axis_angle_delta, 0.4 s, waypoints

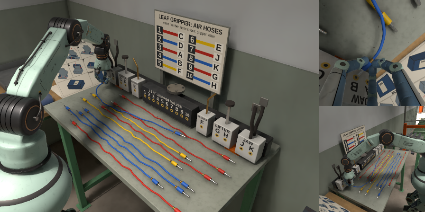R 537 390 57, 2 12 -99, -16 98 12, 6, tips 0 -17 146, 5 5 144, -7 6 143. Base. Camera -171 -789 752, 59 60 -54, 71 -70 0

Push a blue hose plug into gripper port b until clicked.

position: 1.0 0.0 0.1; rotation: 0.66 0.68 0.32 1.6; gripper: 0.0; thumb: 0.0 1.4 -0.7; index: -1.3 -1.0 -1.0; middle: 1.0 -0.8 -0.7
base: 0.0 0.0 0.0
